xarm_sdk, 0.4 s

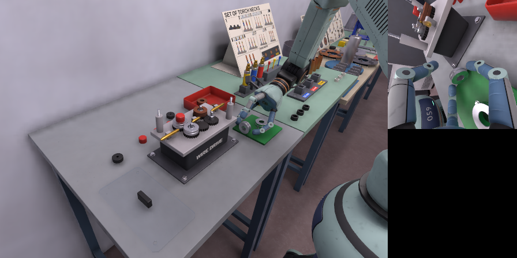R 364 -87 47, 10 88 -47, -5 -46 -89, 62, tips 0 -39 147, 33 19 146, -33 19 147. Base. Camera 68 484 467, 54 -60 -59, -73 -68 3
arm.set_servo_cartesian([363.6, -87.2, 47.1, -117.7, -0.1, -6.4])
arm.set_gripper_position(370)
arm.move_thumb(0.0, -39.3, 147.0)
arm.move_index(33.5, 19.5, 146.4)
arm.move_middle(-33.5, 19.4, 146.7)
base.move(0.0, 0.0, 0.0)

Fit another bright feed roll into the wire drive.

arm.set_servo_cartesian([363.7, -87.1, 47.2, -117.7, -0.1, -6.4])
arm.set_gripper_position(291)
arm.move_thumb(0.0, -39.4, 146.9)
arm.move_index(25.0, 14.0, 148.9)
arm.move_middle(-24.5, 13.9, 149.2)
base.move(-0.1, 0.1, 0.0)
